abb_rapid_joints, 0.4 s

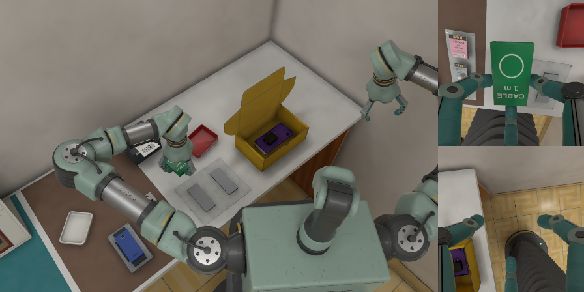R joints 115 50 -99 104 -138 136 0, 486 -345 296, 7 -29 -95, -100 1 -8, 85, tips 0 -51 147, 43 25 147, -43 25 147. L joints 111 59 -115 124 -114 93 18, 403 290 150, 0 1 -100, 96 -28 0, 50, tips 0 35 146, 30 -17 146, -25 -14 145. Torso joints 407. Base. Camera -229 213 1195, 56 -4 -83, -7 -100 0
T_ROB_R: MoveAbsJ [114.7,50.3,-98.9,103.5,-138.1,136.2,0.3], vmax, fine, tool0;
T_ROB_R: g_MoveTo 84.7;
T_ROB_R: Set_thumb [0.0,-50.7,146.5];
T_ROB_R: Set_index [43.4,25.0,146.6];
T_ROB_R: Set_middle [-43.5,25.1,146.6];
T_ROB_L: MoveAbsJ [110.6,58.7,-115.4,123.8,-113.9,93.5,18.1], vmax, fine, tool0;
T_ROB_L: g_MoveTo 49.6;
T_ROB_L: Set_thumb [0.0,34.9,145.8];
T_ROB_L: Set_index [30.0,-17.3,146.2];
T_ROB_L: Set_middle [-25.0,-14.4,145.1];
Set_torso [406.6];
Set_base [0.0,0.0,0.0];

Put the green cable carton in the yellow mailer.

T_ROB_R: MoveAbsJ [114.7,50.4,-98.9,103.7,-138.1,136.2,0.4], vmax, fine, tool0;
T_ROB_R: g_MoveTo 85.3;
T_ROB_R: Set_thumb [0.0,-50.5,146.5];
T_ROB_R: Set_index [43.9,25.8,146.8];
T_ROB_R: Set_middle [-43.9,25.8,146.8];
T_ROB_L: MoveAbsJ [107.1,40.2,-111.6,118.7,-110.0,89.5,2.1], vmax, fine, tool0;
T_ROB_L: g_MoveTo 34.5;
T_ROB_L: Set_thumb [0.0,24.3,142.9];
T_ROB_L: Set_index [19.7,-4.6,141.4];
T_ROB_L: Set_middle [-24.5,-13.5,145.0];
